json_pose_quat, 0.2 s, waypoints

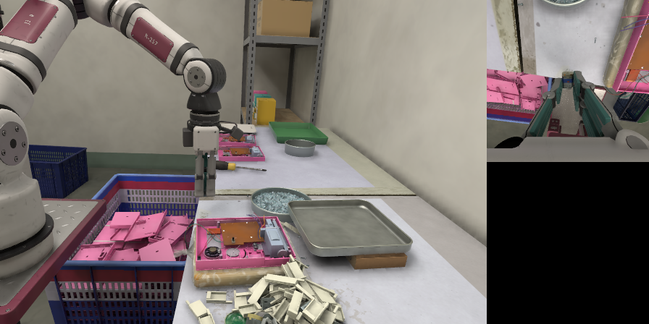R 670 195 822, -1 -1 -100, 18 -98 0, 18. Camera 720 -467 1110, 5 94 -32, 100 -4 4
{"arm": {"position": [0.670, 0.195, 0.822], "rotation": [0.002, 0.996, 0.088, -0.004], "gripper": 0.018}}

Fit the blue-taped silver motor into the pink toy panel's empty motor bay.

{"arm": {"position": [0.671, 0.193, 0.824], "rotation": [0.003, 0.991, 0.136, -0.004], "gripper": 0.009}}
